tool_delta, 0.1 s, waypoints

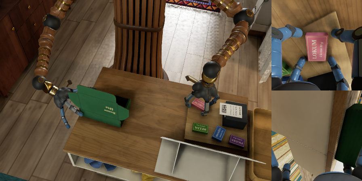R -296 1317 904, 82 52 -26, 14 -61 -78, 195, tips 0 -136 159, 132 4 166, 6 132 165, -138 0 161. L 371 1241 887, 0 100 0, -12 0 99, 102, tips 0 60 179, 61 0 179, 0 -61 179, -61 0 179. Base. Camera 2119, 1 78 62, 100 -1 0

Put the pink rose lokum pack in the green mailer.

R501500500499501500500t500500500i505496497m494506496r500500500 L500499500500500500476t500487500i487500500m500513500r513500500 B500500500
